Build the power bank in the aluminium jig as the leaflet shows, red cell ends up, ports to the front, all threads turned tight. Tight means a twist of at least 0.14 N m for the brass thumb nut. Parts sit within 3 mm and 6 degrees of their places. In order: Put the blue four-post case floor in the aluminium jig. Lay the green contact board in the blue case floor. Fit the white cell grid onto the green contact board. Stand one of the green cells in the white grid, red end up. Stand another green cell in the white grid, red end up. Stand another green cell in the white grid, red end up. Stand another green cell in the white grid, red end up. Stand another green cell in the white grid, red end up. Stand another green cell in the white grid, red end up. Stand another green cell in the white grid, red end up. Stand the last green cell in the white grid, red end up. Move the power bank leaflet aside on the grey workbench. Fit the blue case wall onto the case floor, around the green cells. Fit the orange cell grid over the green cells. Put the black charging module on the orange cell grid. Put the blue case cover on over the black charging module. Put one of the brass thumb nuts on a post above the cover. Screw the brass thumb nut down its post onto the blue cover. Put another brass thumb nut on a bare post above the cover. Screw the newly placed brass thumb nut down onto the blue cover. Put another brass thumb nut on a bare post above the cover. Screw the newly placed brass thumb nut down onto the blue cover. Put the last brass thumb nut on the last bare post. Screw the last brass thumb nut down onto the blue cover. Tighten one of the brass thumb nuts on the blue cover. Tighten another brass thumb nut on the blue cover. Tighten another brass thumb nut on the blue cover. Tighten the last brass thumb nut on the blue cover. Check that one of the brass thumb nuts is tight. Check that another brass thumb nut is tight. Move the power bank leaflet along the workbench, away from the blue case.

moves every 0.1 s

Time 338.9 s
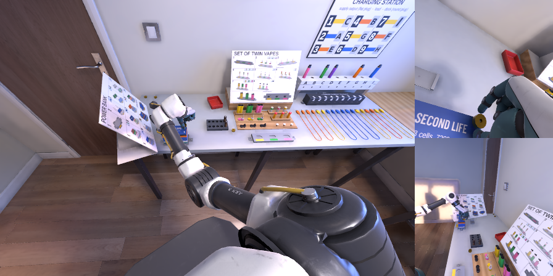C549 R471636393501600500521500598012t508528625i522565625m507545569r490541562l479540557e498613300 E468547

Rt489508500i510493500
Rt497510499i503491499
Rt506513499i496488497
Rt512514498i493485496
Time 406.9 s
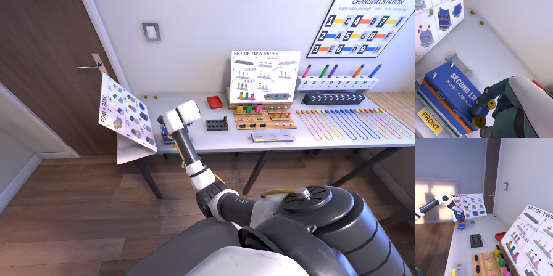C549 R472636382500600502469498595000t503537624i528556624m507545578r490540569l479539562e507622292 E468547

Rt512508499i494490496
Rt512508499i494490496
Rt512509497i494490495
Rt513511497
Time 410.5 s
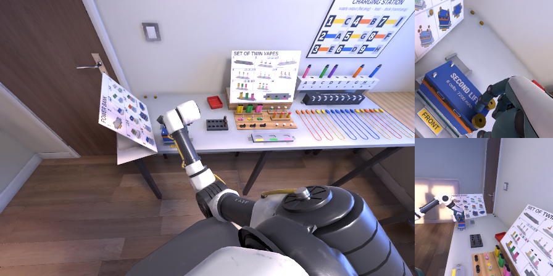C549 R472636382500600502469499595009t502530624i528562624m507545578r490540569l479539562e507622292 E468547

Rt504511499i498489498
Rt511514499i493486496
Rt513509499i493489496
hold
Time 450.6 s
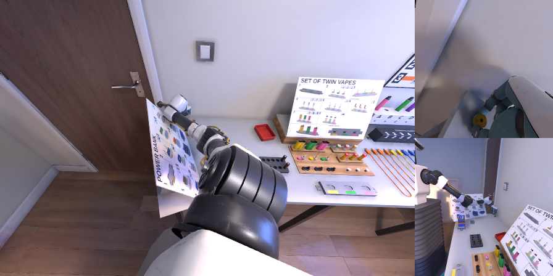C548 R464658432500600500503500600007t516531624i515562625m506544567r491540559l479540554e507604338 E431547

R501459499
R500450499m500500497l500501498
R500445499
R500443499m500501498r500502499l500501499
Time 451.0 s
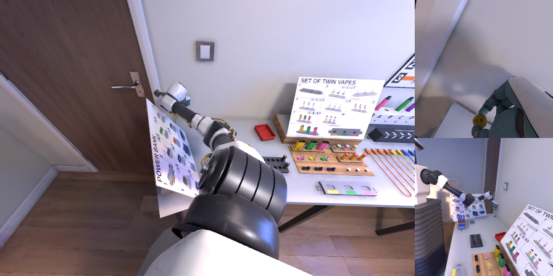C548 R464640432500600500503500600007t516531624i515562625m506544564r490541557l478541552e513598342 E431547

R501442499
R501443498
R501444498
R500443499
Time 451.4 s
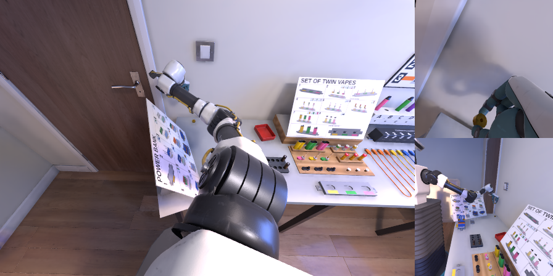C548 R464620432500600500503500600007t516531624i515562625m506545563r490542556l478542551e516589348 E431547

R500444498
R499443497
R497445493500497500500
R492446488500493500500
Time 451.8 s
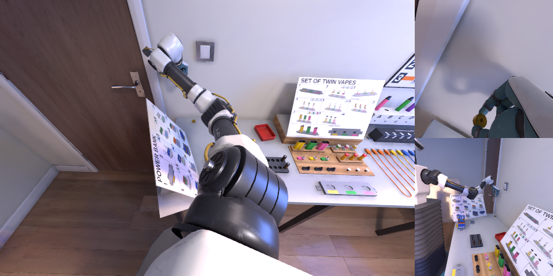C548 R463597432500600500503500600007t516531624i515562625m506545563r490542556l478542551e510582351 E431547

R488454481500488499500
R483465475500484499500
R480478471500482500500
R479487470500481500500
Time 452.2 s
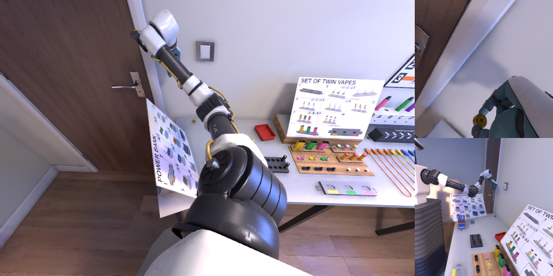C548 R457580422500600500481500598007t516531624i515562625m506545563r490542556l478542551e508579352 E431547

R479494469499481500500
R479498470499481500500
R479499470500481501500
R478498470500481501500
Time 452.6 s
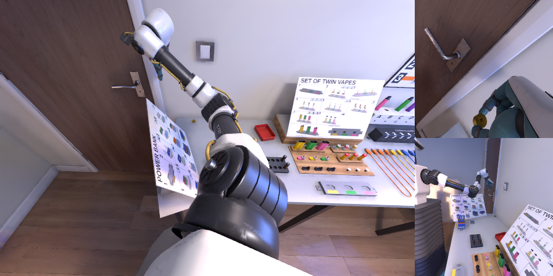C548 R448579410501600501455500589007t516531624i515562625m506545563r490542556l478542551e512579352 E431547

R479498470499481500500
R478498470499481500500
R478498470500481501500
R478498471500481501500t499513496i502485495m500500499r500501499
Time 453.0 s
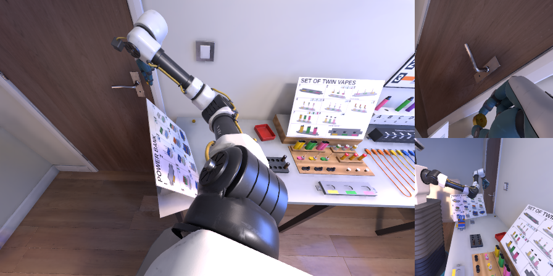C548 R439579398500600501433500574007t516531624i515562625m506545563r490542556l478542551e512580351 E431547

R479498471499481500500
R478498470499481500500
R478498470500481500500
R479498470500481500500
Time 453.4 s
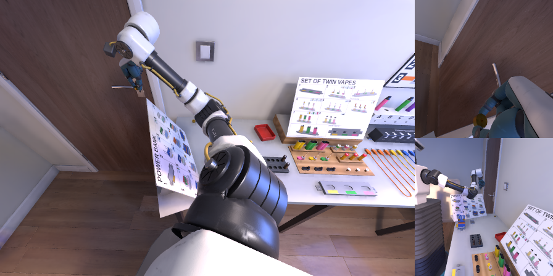C548 R431579388500600500417500556007t514531624i515562625m506545562r490543556l478542551e505584350 E431547

R481500473500483500500
R486505480500488500500
R492507488500493500500
R497503494
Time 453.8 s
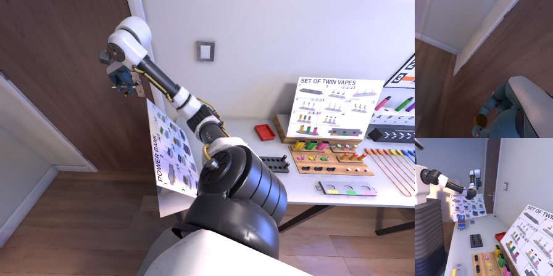C548 R424581379501600500407500537007t514531624i515562625m506545562r490543556l478542551e499588347 E431547

R500499497499499501500
hold
R501498499500500500500
Rt502513496
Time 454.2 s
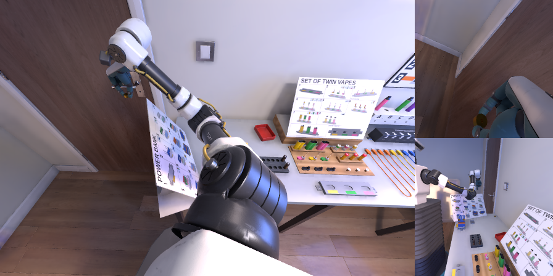C548 R424581378500600500407500536007t514531624i515562625m506545562r490543556l478542551e500588347 E431547

hold
hold
B497501493
B492504480
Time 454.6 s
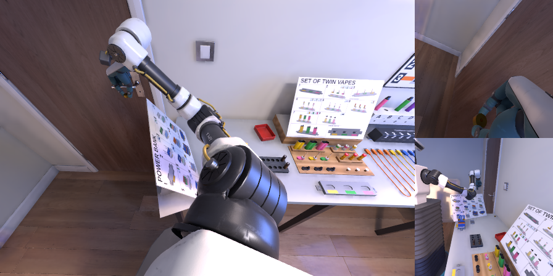C548 R424581378500600500407500536007t515531624i515562625m506545562r490543556l478542551e500588347 E431547

B486507465
B480510452
B475512441
B472514432
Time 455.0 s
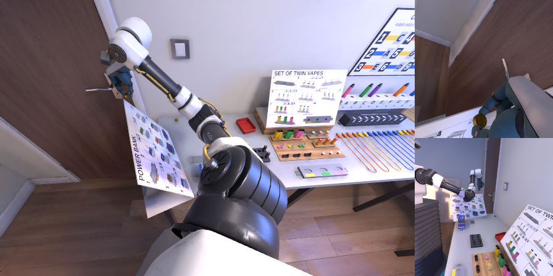C548 R425581378500600500407500536007t515531624i515562625m506545562r490543556l478542551e501587347 E431547

B470515428
B470516426
B470516426
B471516428
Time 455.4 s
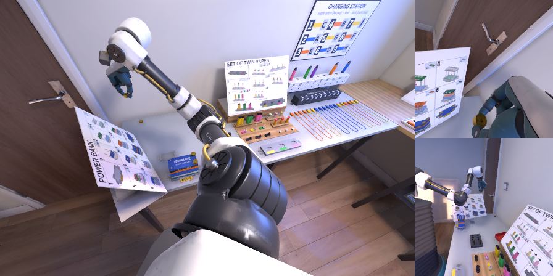C548 R424581378500600500407500536007t515531624i515562625m506545562r490543556l478542551e503588346 E431547

B474514435
B478511446
B482508457
Rt500513496i503485495 B488506470
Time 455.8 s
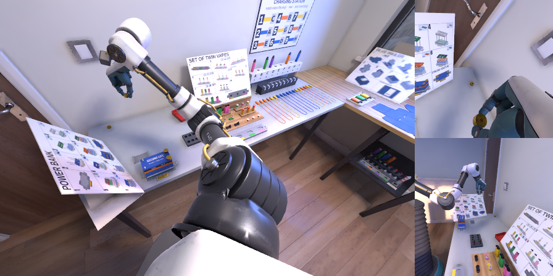C548 R424581378500600500407500536007t515531624i515562625m506545562r490543556l478542551e499588348 E431547

B495503486
hold
hold
hold
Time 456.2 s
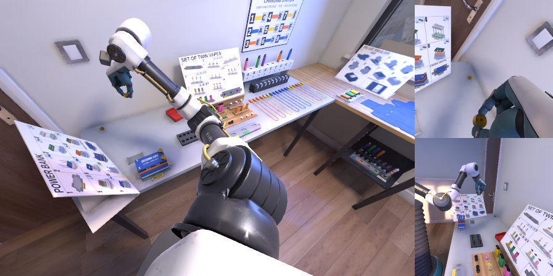C548 R424581378500600500407500536007t515531624i516562625m506545562r490543556l478542551e500588347 E431547

hold
hold
R503507490500503500500
R503520482500506500500
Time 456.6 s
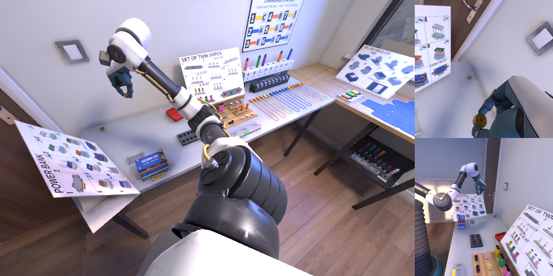C548 R424582377500600500407500537007t515531624i516562625m506545562r490543556l478542551e501588347 E431547

R504531474500508500500
R505535470500509500500
R506537469500510500500
R506537468500511500500
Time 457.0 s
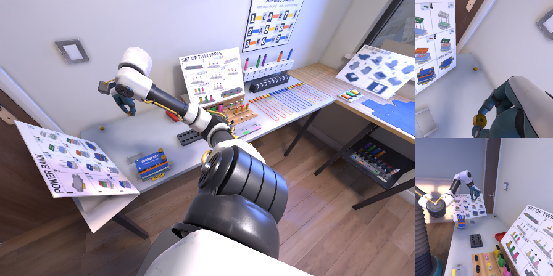C548 R426597366500600500413500549007t515531624i516562625m506545562r490543556l478542551e511596344 E431547

R505537468500511500500
R505538468500511500500
R505538468500510500500
R505538469500510500500
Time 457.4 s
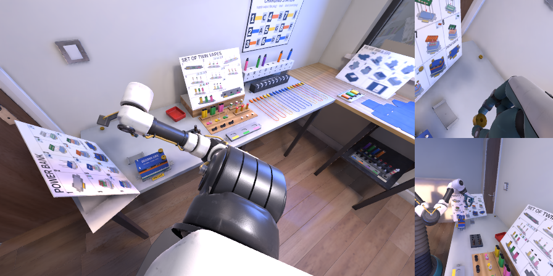C548 R429613354499600500421499562007t515531624i516562625m506545562r490543556l478542551e511614329 E431547

R505540471500509499500
R504540476500508499500
R503536484501505499500
R501527492501503500500
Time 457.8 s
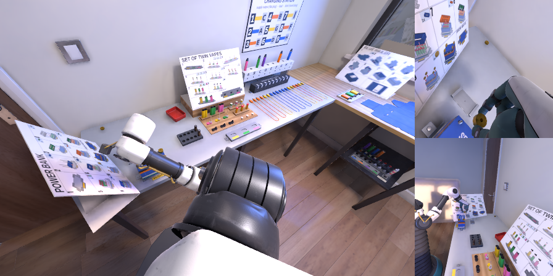C548 R430629345500600500429500570007t515531624i516562625m506545562r490543556l478542551e508629306 E431547

R500515497
R500505499t502513497
hold
hold
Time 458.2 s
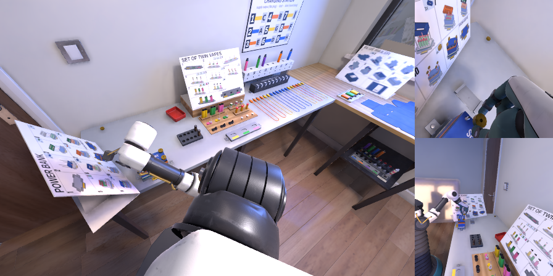C548 R430634344499600500430500571008t516531624i516562625m506545562r490543556l478542551e509630303 E431547

hold
hold
R498498497
R496499496501500499500
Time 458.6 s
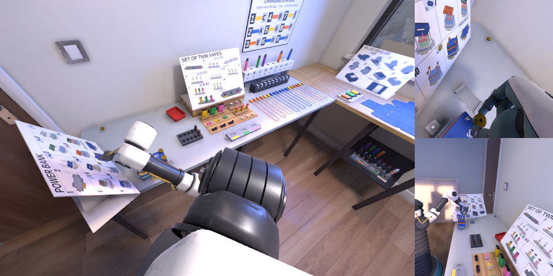C548 R430634344499600500429499571008t516531625i516562625m506545562r490543556l478542551e509631302 E431547

R495499495
R495499495
R495499494
R496499495
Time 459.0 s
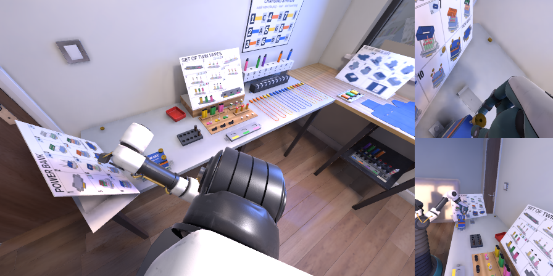C548 R429634343500600501429500571008t516531625i516562625m506545562r490543556l478542551e504632298 E431547

R497499497
R499500498
R500501499
R500501499
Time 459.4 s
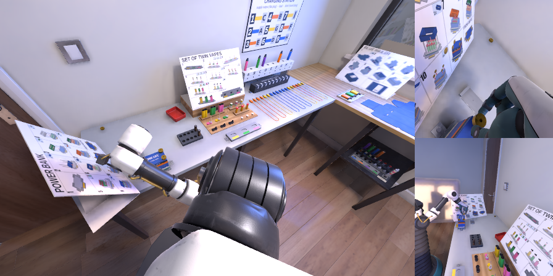C548 R428634342500600501429500571008t516531625i516562625m506545562r490543556l478542551e504632296 E431547

R500502499
R500502498
R500503499
R500502499
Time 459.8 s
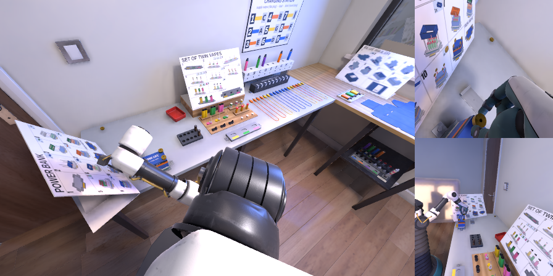C548 R428636342500600501429500571008t516531625i516562625m506545562r490543556l478542551e504632296 E431547

R500501499
R500498499
hold
hold
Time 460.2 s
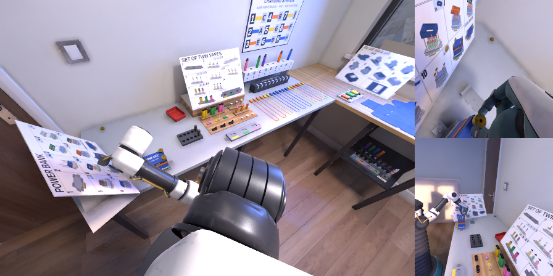C548 R428636342500600501429500571008t516531625i516561625m506545562r490543556l478542551e504632296 E431547

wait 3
R500499499t501515496i502485495
Rt501503499i501497499m500500502r500500501l500500501
Rt500495500i500505500r500499502l500499502
Rt497496500i502504500m500500503r500499503
Rt491498500i507502500l501499502
Rt487503500i511497500m500499502r500500502l501500502
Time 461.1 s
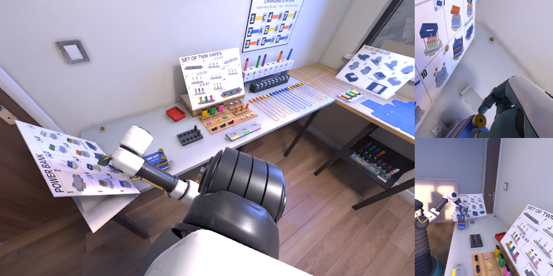C548 R428636342500600501429500571013t513527625i519565625m506545565r490542558l478541553e505632296 E431547

Rt487506500i512494500m500499502
Rt494508500i507493500r500500501
Rt503511499i499490498m500500502r500500501l500500501
Rt510514498i493486496
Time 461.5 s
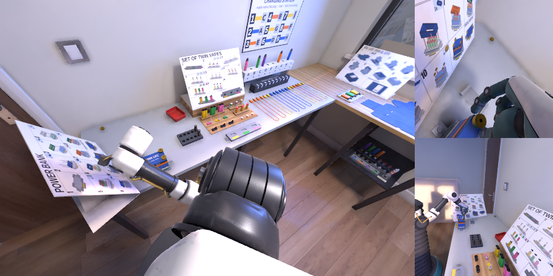C548 R428636342500600501429500571001t503535625i530557625m506544567r490542560l479541555e505632296 E431547

Rt512514498i492485495
Rt513509499i494490497r500500501
Ri494490496l500500501
Rt513510497i494490495
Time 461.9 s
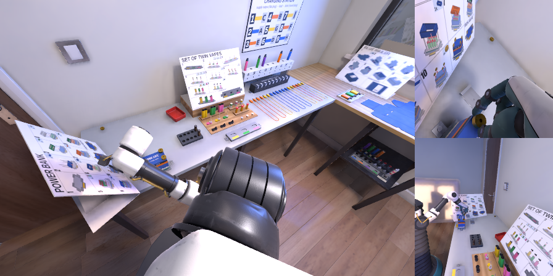C548 R428636342500600501429499571001t506535625i526556626m506544568r490542561l478541555e505632296 E431547

Rt513511496
Rt513513495i495488494m500500501
Ri495487494
Rt511515495i495487494
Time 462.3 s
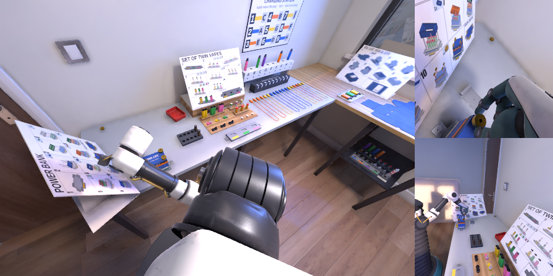C548 R428636342500600501429500571006t512532625i521560625m506544569r490542561l478541556e505632296 E431547

hold
Rt508517495i499485495
Rt502498500i498502500
Rt501495500i498505500
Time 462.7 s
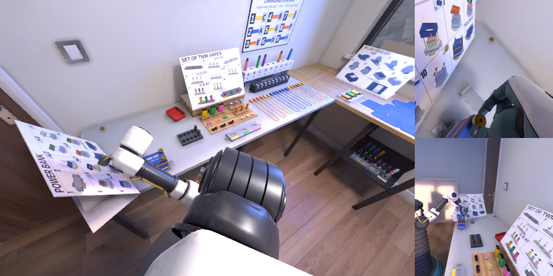C548 R428636342500600501429500571007t517531625i516561625m506544569r490542561l478541556e505632296 E431547

Ri500505500
Rt495497500i506502500
Rt488502500i511499500
Rt485506500i514494500
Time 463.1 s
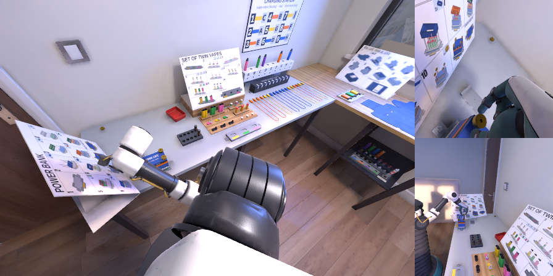C548 R428636342500600501429500571013t512527625i521565625m506544569r490542561l478541556e505632296 E431547

Rt489508499i510493499
Rt498510499i502491499
Rt507513498i495488497
Rt512514498i492485496
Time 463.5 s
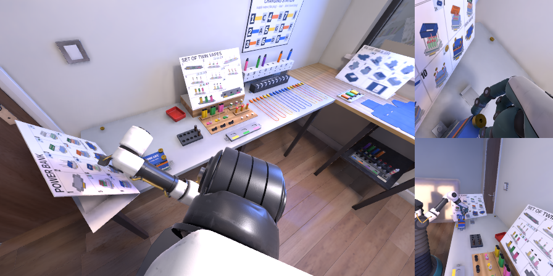C548 R428636342500600501429500571000t503536625i529556625m506544569r490542561l478541556e505632296 E431547

Rt514509499i494489496
Ri494490496
Rt513510498
Rt513511497i494489495
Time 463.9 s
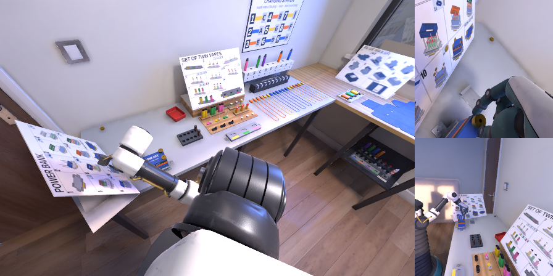C548 R428636342500600501429500571002t506534625i526557626m506544569r490542561l478541556e504632296 E431547

Rt513512496i494488494
Rt513513495i494488494
Ri495487494
Rt511516494i496486494
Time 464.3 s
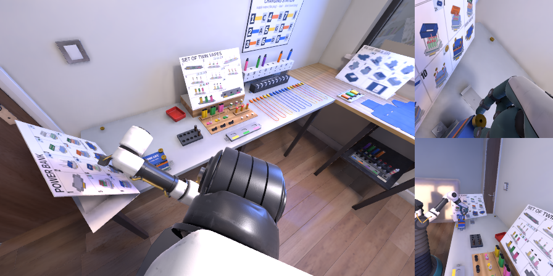C548 R428636342500600501429500571006t512531625i520560625m506544569r490542561l478541556e505632296 E431547

Ri498485495
Rt503500500i497501500
Rt501496500i499504500
Rt500495500i499504500
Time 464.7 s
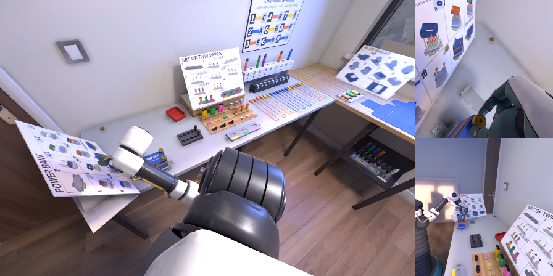C548 R428636342500600501429500571009t517529625i515563626m506544569r490542561l478541556e505632296 E431547

Rt497497500i504503500
Rt490500500i509500500
Rt486504500i513496500
Rt487507500i512494500
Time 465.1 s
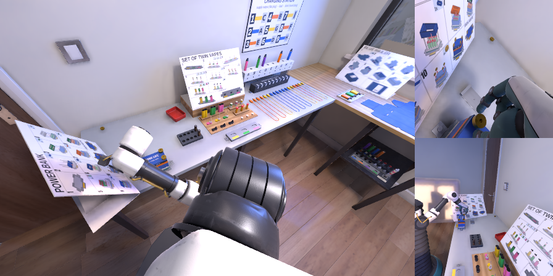C548 R428636342500600501429500571012t508528625i524564626m506544569r490542561l478541556e505632296 E431547

Rt495509499i506492499
Rt504512499i498489498
Rt511514498i493485496
Rt514510499i493489496
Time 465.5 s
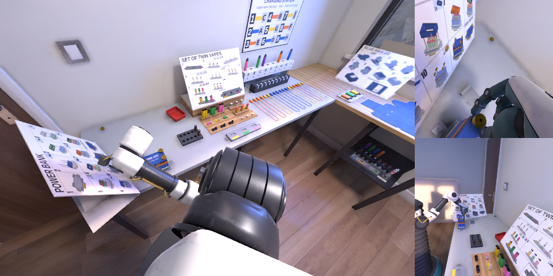C548 R428636342500600501429500571000t504535625i529556625m506544569r490542561l478541556e504632296 E431547

hold
Ri494490495
Rt512511497i494489495
Rt512512496i494488495
